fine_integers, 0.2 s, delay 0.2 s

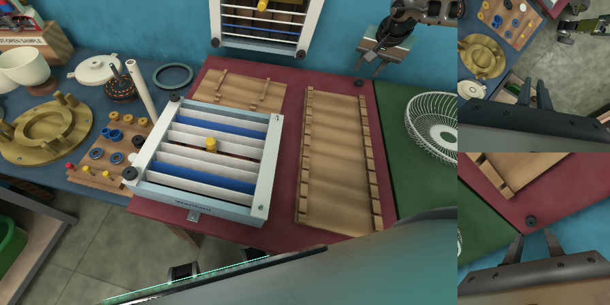R 540 -546 59, 23 -25 -94, 73 69 0, 42. L 340 349 277, 0 0 -100, -100 0 0, 13. Base. Head -13 57. Camera 108 -16 440, 52 -12 -84, -23 -97 0
53988,-54561,5923,11115,25879,-1980,4243,34011,34913,27729,-22181,22208,2,1270,0,0,0,-2309,10017

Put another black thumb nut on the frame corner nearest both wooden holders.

54011,-54463,5123,11117,25874,-1986,4243,34017,34924,27716,-22181,22211,3,1270,3,-7,-1,-2304,10011
